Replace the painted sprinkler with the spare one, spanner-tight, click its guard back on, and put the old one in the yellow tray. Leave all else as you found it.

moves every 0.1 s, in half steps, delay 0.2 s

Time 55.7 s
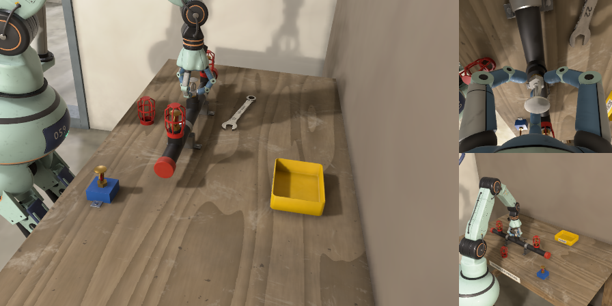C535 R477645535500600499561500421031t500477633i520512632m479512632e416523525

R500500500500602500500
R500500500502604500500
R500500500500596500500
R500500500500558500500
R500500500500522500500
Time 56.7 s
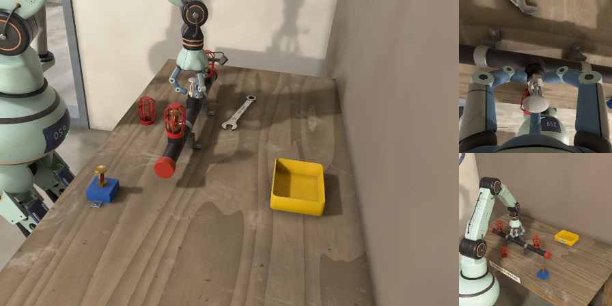C535 R477645535500600500452500412030t500478633i520512633m480511633e415523524

R500500500500494500500t500504500i496497500m504498500
R500500500500492500500t500498500i496497500m504498500
R500500500500484500500i500500499m504498500
R500500500500450500500t500501499i499499499m501500500
R500500500500414500500t500505498i495497497m504498497
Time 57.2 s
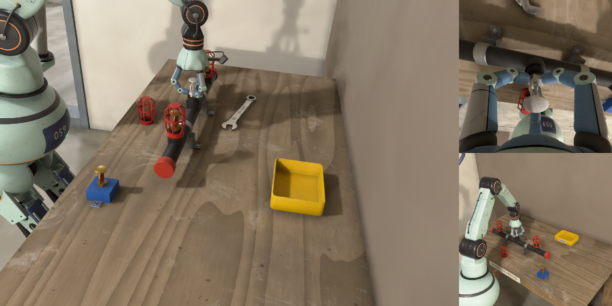C535 R477644535500600500458500409021t500480633i516509633m485509633e415523524

R500500500500398500500t500507497i492495495m506497495
R500500500500396500500i491494495m507496495
R500500502500396500500t500506497i491493494m508496495
R500500502500396500500t500506496i490493493m509496494
R500500502500398500500m509495494
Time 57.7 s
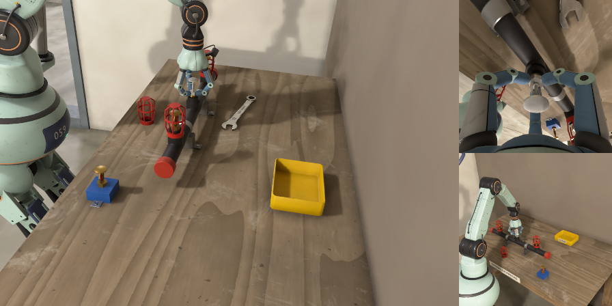C535 R477645535500600500548500412019t500482633i516510633m486508632e415523524

R500500502500394500500
R500500502500394500500t500505497
R500500502498396500500
R497500503498396500500
R497500503500394502500
